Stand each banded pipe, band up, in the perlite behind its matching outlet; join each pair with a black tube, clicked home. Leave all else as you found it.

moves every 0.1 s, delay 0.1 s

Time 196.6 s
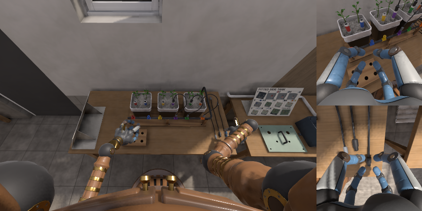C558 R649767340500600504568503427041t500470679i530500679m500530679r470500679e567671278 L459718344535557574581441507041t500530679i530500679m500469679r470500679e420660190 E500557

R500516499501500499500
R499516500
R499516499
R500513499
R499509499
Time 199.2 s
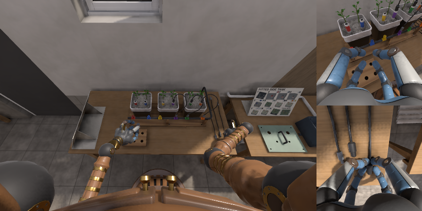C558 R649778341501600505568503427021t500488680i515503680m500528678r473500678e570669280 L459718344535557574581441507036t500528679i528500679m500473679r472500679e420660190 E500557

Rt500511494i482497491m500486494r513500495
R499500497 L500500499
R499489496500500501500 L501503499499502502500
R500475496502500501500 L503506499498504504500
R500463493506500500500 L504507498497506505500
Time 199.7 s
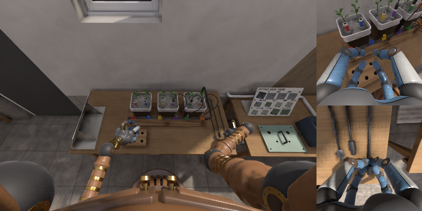C558 R648775340500600505568504427013t500489679i513503679m503522677r479497676e569670279 L459719344536558573582443506036t500528679i528500679m500473679r472500679e419660190 E500557

R499456489510500499500 L504507498497506505500
R499454486513500499500 L503507498497505505500
R500454486515500500500 L503507498497504505500
R501453485517500500500e512503432 L504507499497504505500
R500450484518500500500 L505508500497504506500
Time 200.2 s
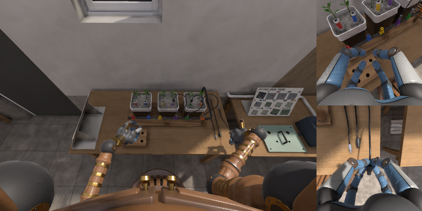C558 R649751335503597526568517429014t500489679i513503679m503522677r479497676e569675251 L462723344536566566587451500036t500528679i528500679m500473679r472500679e419662195 E500557

R499448483519500500500 L505508500497505506500
R498447485520499499500m497491496 L504508499496505506500
R498446484520499499500 L504508498496504506500
R498446484519500499500e495489451 L504508499496504507500
R499447485519500499500e494488457 L504508499496505506500
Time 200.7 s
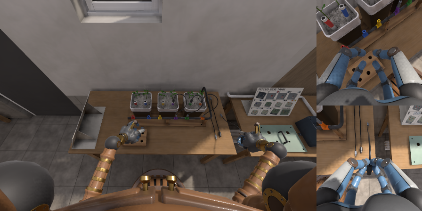C558 R648722328506583556569537438014t500489679i512503679m503522677r479497677e571672218 L464728344534574559592462495036t500528679i528500679m500473679r472500679e419665200 E500557

R498447486518498498500 L505508499496505506500
R494447490515495498500 L505508499496505506500
R489449495510492499500 L505508499495506506500
R480454500506488500500e506497493 L504508499495506505500
R469462504503485500500e510497494 L504508500495506505500
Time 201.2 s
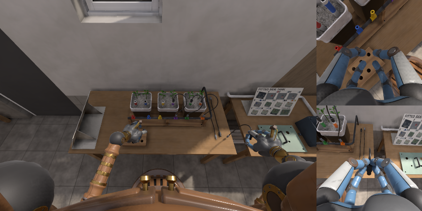C558 R645694324502567575574549454014t500489679i512503679m503522677r479497677e568667202 L467733343531581549595472488036t500528679i528500679m500473679r472500679e420668207 E500557

R459473506501483500500e509496494 L504509500495506505500
R452483507501483500500e506496492 L505508500496506505500
R448492507500483500500e505495490 L504508499495507505500
R447498507500483500500e506495491 L504508499495507505500
R446500508500482501500e507496494 L504508499495507505500
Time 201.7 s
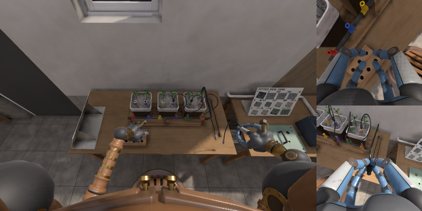C558 R620684327481566573585548479014t500489679i512503679m503522677r479497677e572665197 L469738343528588539595479478036t500528679i528500679m500473679r472500679e422670215 E500557

R446501507499482501500e509498497 L505509499495507505500
R446501507499483501500 L505508500495507504500
R446502507498483501500 L505508500496507504500
R445501507498483502500 L504508499496508504500
R445501506499482502500 L504509499496508504500
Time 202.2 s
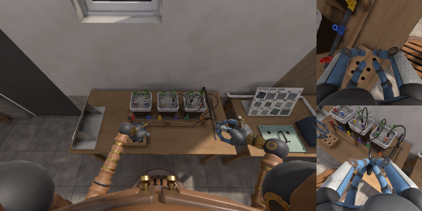C558 R591686331459568561587549505014t500489679i512503679m503522677r479497677e576664196 L472743342525593527593485467036t500528679i528500679m500473679r472500679e424673223 E500557

R446501506499482502500e512505514 L504509499496507504500
R446501507498483502500e511506518 L505508499496507504500
R446501506498483502500e508507522 L505508499496507504500
R446501506499483502500 L505508499496507504500
R452506505499484502500e508508524 L505508499496507504500
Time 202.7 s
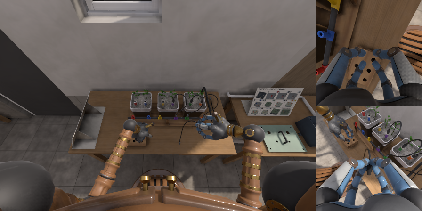C558 R560687334440567543580552530014t500489679i512503679m503522677r479497677e581667204 L475748341521596517589489455036t500528679i528500679m500473679r472500679e428674230 E500557

R463512504498486501500e508507524 L505508499496507504500
R482524503497489499500e504505521 L505508499497507504500
R502536502497492496500e501504516 L505509498497507504500
R516543501497494494500e501503513 L505509499497507504500
R524544501497495493500 L505508499497507504500
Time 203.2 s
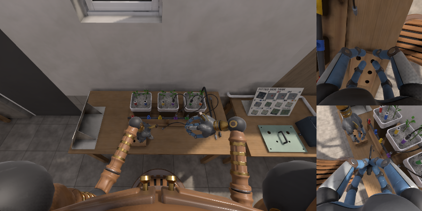C558 R550700335434571526573552544014t500489679i512503679m503522677r479497677e584670215 L477753341515599508583492444036t500528679i528500679m500473679r472500679e432675236 E500557

R529541501497495492500 L505508499497506504500
R535538501497496490500 L505508499497506505500
R538535502497496490500 L504507499497505505500
R539534502497496490500e499504519 L503505499498504503500
R540533501497496489500e500503518 L504504499499503502500
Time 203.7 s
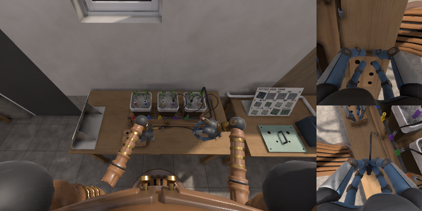C558 R568722336443581516576544549014t500489679i512503679m502522677r479497677e582672223 L480758340507600501576495436036t500528679i528500679m500473679r472500679e436676243 E500557

R540532501498496488500 L507503499
R541530501498496488500 L517505500
R543528502498496488500 L530508501
R545527502499497487500 L541511502
R546526503499497487500e491503522 L546512503
